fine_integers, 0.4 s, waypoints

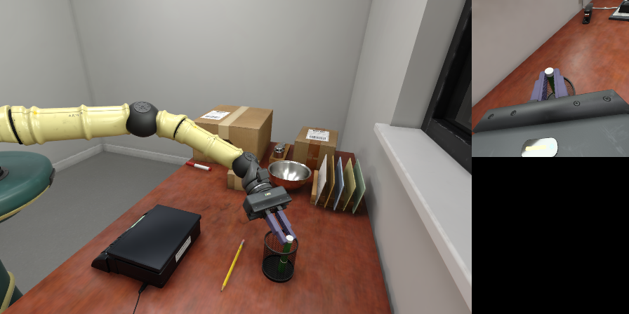R 694 -358 123, 2 -90 -43, -100 -2 -1, 14. Camera 393 -693 527, 40 81 -42, 90 -44 2
69430,-35823,12311,15432,-15169,9875,1436

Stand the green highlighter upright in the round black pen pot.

69481,-35586,11874,15440,-15193,9877,4
